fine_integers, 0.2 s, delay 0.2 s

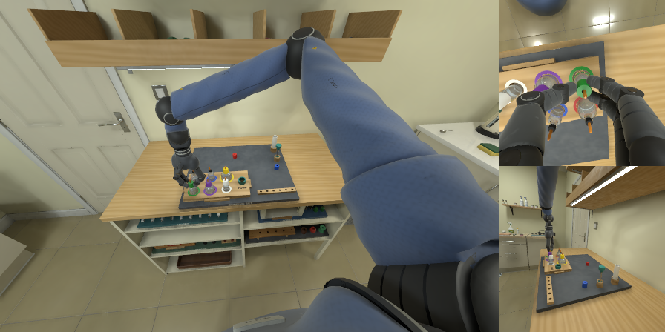R 727 39 101, 3 5 -100, 46 89 5, 16, tips 0 -20 175, 15 17 177, -15 20 177. Base. Head -20 41. Camera 136 -33 674, 70 -26 -66, -34 -94 0
72744,3913,10080,7395,30383,802,1648,0,-2008,17540,1517,1736,17735,-1517,2044,17731,0,0,0,-3519,7182

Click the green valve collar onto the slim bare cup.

72862,3802,11450,7228,30439,822,3883,0,-3122,17643,1517,3075,17823,-1517,3048,17831,4,4,1,-3517,7182
